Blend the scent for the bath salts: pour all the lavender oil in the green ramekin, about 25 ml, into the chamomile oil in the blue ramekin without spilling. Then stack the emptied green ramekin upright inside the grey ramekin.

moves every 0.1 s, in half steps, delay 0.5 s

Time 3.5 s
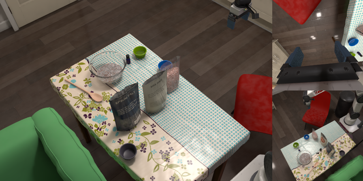C551 R607749553500600500421500438094e619620418

hold
R491504503498504500500
R477510506496510497500
R456520510493518495500
R436528517489526492500
R423532521485532491500
R417536522483534493500
R415536522483536495500
R415538522483536495500
R413536521483536495500
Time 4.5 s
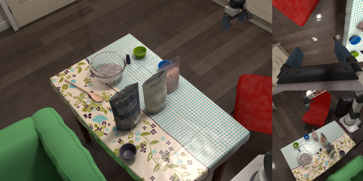C551 R601752554503600496416500446094e617621421

R413536523484536497500
R413536523484536499500
R413536521482534501500
R413536521482534501500
R413536521482536501500
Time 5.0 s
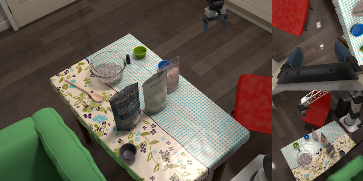C551 R579761560505598480403500475094e608629438

R413536523483536503500
R413536523483536505500
R411536523483536507500
R411536523484536507500
R410534525484536507500
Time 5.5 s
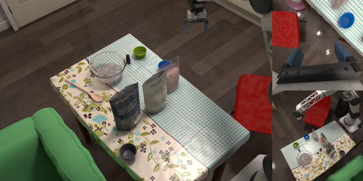C551 R555770565498593464400501507094e597639455

R410534525484536509500
R410536525486536512500
R410534527486536512500
R410532527488536512500
R410534527487536514500
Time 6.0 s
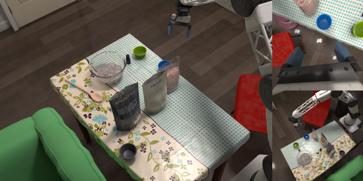C551 R532779571481586453408501539094e587651469

R410534529489536514500
R412536529489536514500
R418530526491534515500
R429526522493530515500
R444520519496524511500
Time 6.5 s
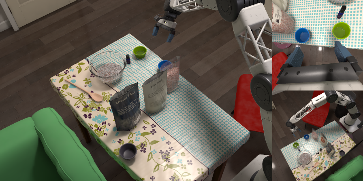C551 R508788577458577452425501566094e579663479

R459514515497518508500
R478508510499510506500
R493506505
hold
hold
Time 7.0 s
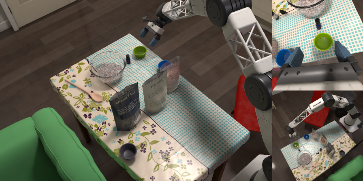C551 R486797583437567460447500585094e571674485

R495510495
R488524490
R478540484
R473548483
R472548485
R476540488
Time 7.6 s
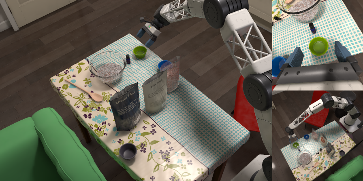C551 R482798585432564464452500588094e569676486

R483530491
R489522494
R494510497
hold
R500500500
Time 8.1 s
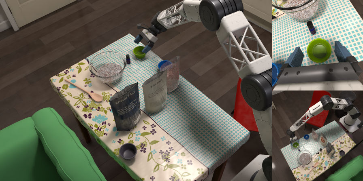C551 R477808581432564464452500588094e565681488

R500502500500500500460
R500500500500500500460
R500500500500500500460
hold
R500500500500500500460
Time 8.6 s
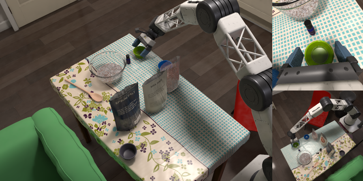C551 R474813580432564464452500588094e563683488

R500500500500500500490
R500494500500500500490
R500482500500500500490
R500466500
R500454500
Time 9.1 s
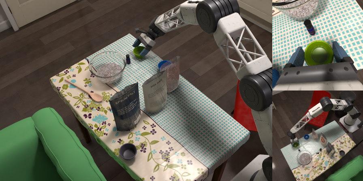C551 R474813580432564464452500588083e563683488

R500450500
R500456500
R500470500
hold
hold
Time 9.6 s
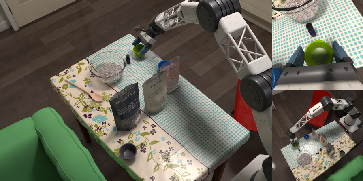C551 R474808580432564464453500588082e563681487

R500500500
hold
R502498498
R512496492500502500500
R525494484500504500500
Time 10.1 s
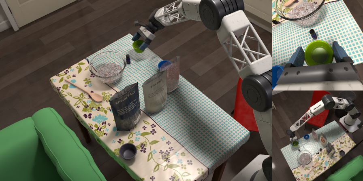C551 R474800580432564464452500588082e565676484

R543490473
R560486462500502500500
R573484452498504500500
R582480447498508498500
R586476448501510494500
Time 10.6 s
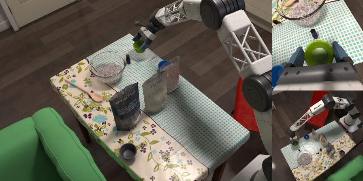C551 R476800578432564464453500588082e565676484

R588478449504514490500
R584486450504518487500
R579494455505520485500
R568504461505518485500
R555510467504514487500
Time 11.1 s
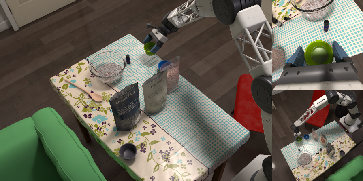C551 R493796567431565468458500591082e575664476

R539512476502510488500
R527510484501506492500
R516506493501504496500
hold
R500500500
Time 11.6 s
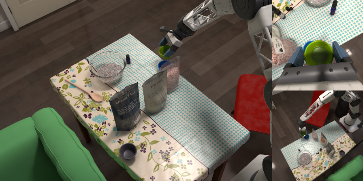C551 R514794556435573482473500596082e587649461

hold
hold
R500500500
hold
hold
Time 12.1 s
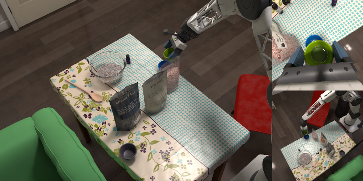C551 R519796553437577485477500597082e589646458

R500500498501500494500
R503500494502500486500
R506500491506500477500
R506500489508500469500
R506502487508500467500
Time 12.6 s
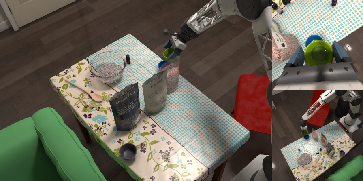C551 R519796553437577485477500597082e589646458

R507504485506500465500
R507504485506500465500
R502502488508500465500
R501504492508500467500
R497504495508500469500
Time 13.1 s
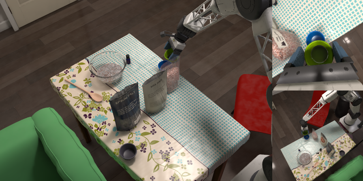C551 R520796551452587489477500597082e588643454

R496504499506500468500
R494504499508500469500
R494504499507500471500
R492504499507500471500
R494506499505500470500
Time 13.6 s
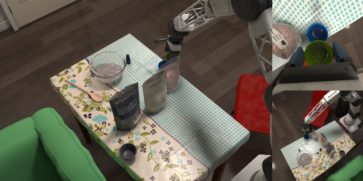C551 R521797548478597495477500597082e583641449

R494508499505500470500
R492508499507500471500
R492506497508500469500
R492506497508500469500
R494506499505500470500
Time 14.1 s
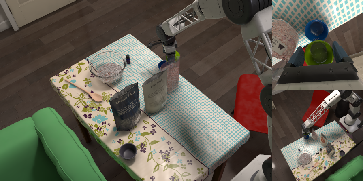C551 R520798548507600502477500597082e576642448

R492506499506500468500
R492504499508500467500
R490504498508500465500
R490504498509500463500
R490502496509500461500
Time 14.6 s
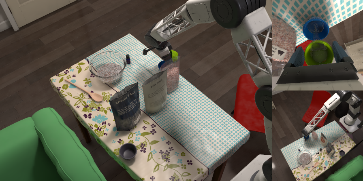C551 R518800548533594508477500597082e567646449

R490502496509500461500
R490500498509500459500
R490502498507500461500
R492502499505500472500
hold
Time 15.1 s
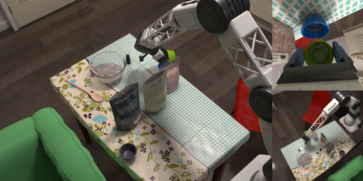C551 R516801547560578514478500597082e557652452

hold
R500500500
hold
hold
hold
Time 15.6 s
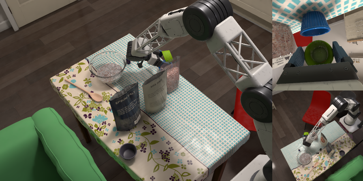C551 R514802547581556519478500597082e546661455

hold
hold
hold
hold
hold
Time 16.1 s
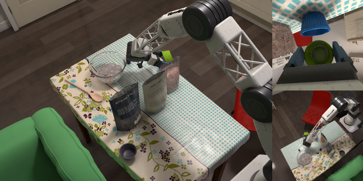C551 R514802547581556519477500597082e546662455

hold
hold
hold
hold
R502498500499500506500
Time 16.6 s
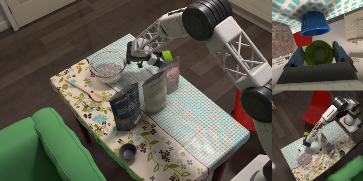C551 R514802547581556519477500597082e546662455

R504498501498500514500
R506496501496500524500
R508496501492500531500
R510494504491500537500e543456489
R510492504491500539500
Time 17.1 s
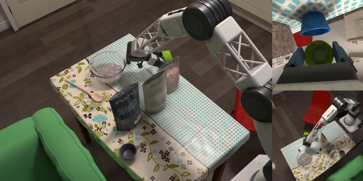C551 R514802547580556519477500597082e546662455

R510492502491500539500
R510486502491500539500
R508484501491500539500
R508478501491500539500
R500468502493500537500
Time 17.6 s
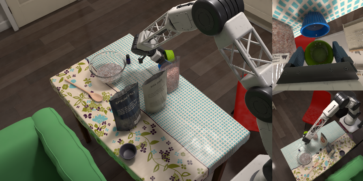C551 R516801547563576515477500597082e553655453

R487454502494502533500
R470434497494502525500
R453416488495502519500
R446410472495502517500
R448408460497502516500
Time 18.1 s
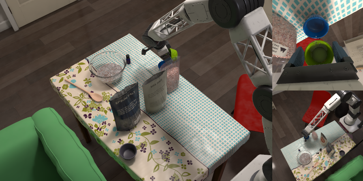C551 R518796547533594508477500597082e566645449

R457412446497500516500
R465416435497500516500
R473422424495500517500
R478426417495498519500
R485432410495498519500
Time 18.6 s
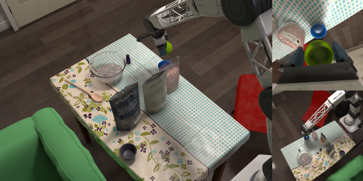C551 R508777544513599503479500598082e573636440

R490436407495498519500
R495442404495498519500
R499448400494496521500
R500454394494496521500
R501462391494496521500
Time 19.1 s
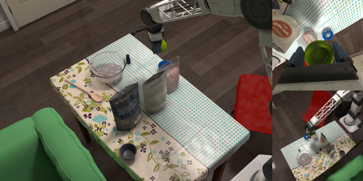C551 R500756525497600500478499598082e582625421

R501474389494496523500
R501486389492498525500
R497500388492498525500
R493514387494498523500
R488530392494498523500
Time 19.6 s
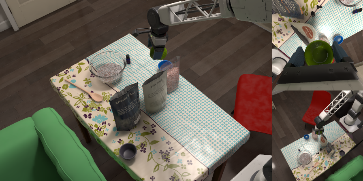C551 R499742498479598495476499597082e596616399

R484544396492498523500
R481556403492498521500
R475566410494498521500
R470572418495498519500
R467578423495498517500e471510517
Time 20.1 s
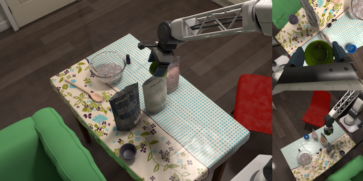C551 R499741469459591490474499597082e610612381

R464582429495500517500
R461584432495500515500
R459586436495498515500
R456588439495498515500
R453588443496498513500
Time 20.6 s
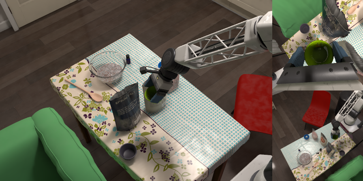C551 R492757445443581484472500596082e612614377

R453586445496498513500
R457576454498496512500
R462564461498496510500
R471548470497498508500
R479534480497498506500
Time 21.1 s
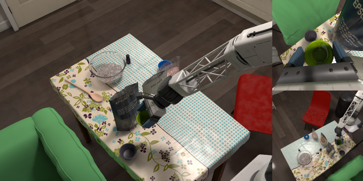C551 R481778428433571480472500596082e600620383

R490518490
hold
hold
hold
R489500494
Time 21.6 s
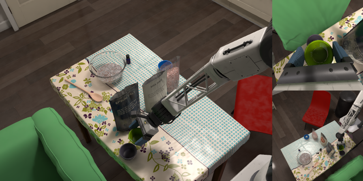C551 R472794418428565476469500595082e585632388

R476500486
R462502475
R455506470
R459516470
R470528476
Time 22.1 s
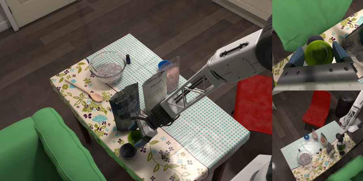C551 R471796417427564476469500595082e583633388

R482532489
R493532495
R500530500
R502526500
R500522500
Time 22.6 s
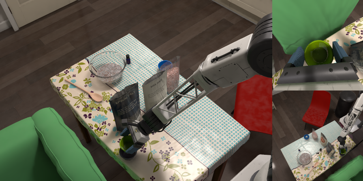C551 R462797411427564476469500595082e578635387

R500520500
R500516500
R500510500
R500506500
R500502500
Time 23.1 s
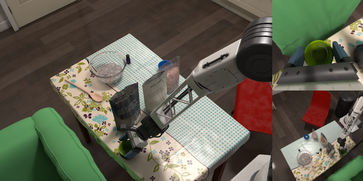C551 R460806409427564476469500595082e572640389

hold
hold
hold
hold
hold
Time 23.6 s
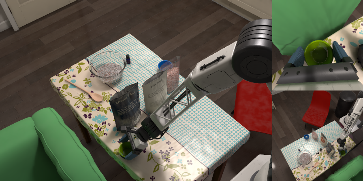C551 R460809409427564476469500595082e570643390

R500500500500500500512
hold
hold
hold
hold
